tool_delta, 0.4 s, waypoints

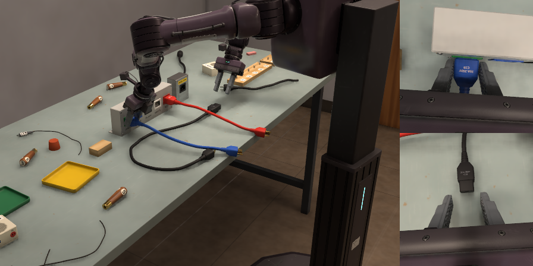R 83 762 1861, -32 82 -48, -83 0 56, 42. L -241 782 1628, -37 90 25, 56 0 83, 38. Base. Camera 834, 0 45 89, 100 0 0

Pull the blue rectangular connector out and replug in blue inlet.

R500500500 L496500498500500500462 B500500500
